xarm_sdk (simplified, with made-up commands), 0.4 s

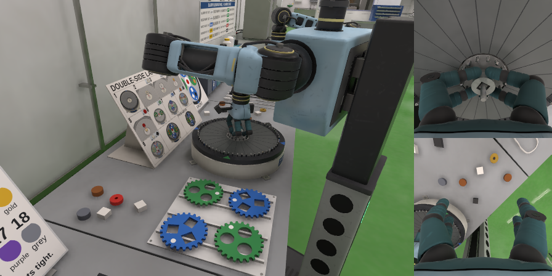R 343 -332 224, 0 0 -100, -50 -86 0, 112, tips 19 -66 131, 19 66 131, -19 66 131, -19 -66 131. L 279 19 60, 0 0 -100, 81 -59 0, 4, tips 19 10 107, 19 -10 107, -19 -14 109, -19 14 109. Base. Camera -170 751 503, 55 -69 -47, -77 -64 3
right.set_servo_cartesian([342.7, -331.9, 224.0, -180.0, -0.1, -30.2])
right.set_gripper_position(850)
right.move_thumb(18.6, -65.7, 131.2)
right.move_index(18.6, 65.7, 131.2)
right.move_middle(-18.6, 65.6, 131.2)
right.move_ring(-18.6, -65.6, 131.2)
left.set_servo_cartesian([279.1, 18.6, 60.3, -179.9, -0.1, 53.9])
left.set_gripper_position(27)
left.move_thumb(18.6, 10.2, 107.1)
left.move_index(18.6, -9.6, 106.7)
left.move_middle(-18.6, -13.7, 108.6)
left.move_ring(-18.6, 14.5, 108.6)
base.move(0.0, 0.0, 0.0)

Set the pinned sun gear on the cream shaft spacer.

right.set_servo_cartesian([347.5, -338.2, 212.4, -179.9, 0.0, -30.7])
right.set_gripper_position(619)
right.move_thumb(18.6, -46.6, 131.5)
right.move_index(18.6, 47.5, 131.5)
right.move_middle(-18.6, 47.4, 131.6)
right.move_ring(-18.6, -47.4, 131.6)
left.set_servo_cartesian([278.2, 19.6, 89.0, -180.3, -0.2, 53.9])
left.set_gripper_position(186)
left.move_thumb(18.6, 20.8, 109.1)
left.move_index(18.6, -21.0, 109.2)
left.move_middle(-18.6, -20.4, 108.7)
left.move_ring(-18.6, 20.3, 109.0)
base.move(0.0, -0.1, 0.0)
